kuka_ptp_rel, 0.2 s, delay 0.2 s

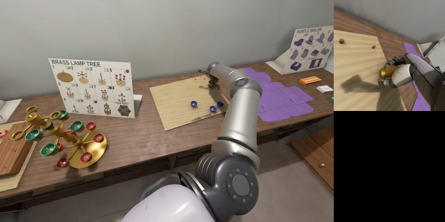R joints 111 63 32 49 -92 -48 69, 490 -633 23, 0 0 -100, 27 -96 0, 26, tips 13 17 105, 20 56 105, 6 57 105, -9 34 55. Torso joints 694. Base. Head -31 54. Camera 114 -41 557, 51 -30 -81, -51 -86 0

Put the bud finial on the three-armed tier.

PTP_REL {A1 1.57, A2 0.43, A3 -0.04, A4 0.90, A5 -0.92, A6 -1.03, A7 0.05}
GRIP(7.8)
SET_thumb({thumb_x 0.0, thumb_y 1.9, thumb_z -1.0})
SET_index({index_x -0.4, index_y -1.8, index_z -0.5})
SET_middle({middle_x 0.2, middle_y -2.8, middle_z -0.7})
SET_ring({ring_x 0.0, ring_y 0.0, ring_z -1.4})
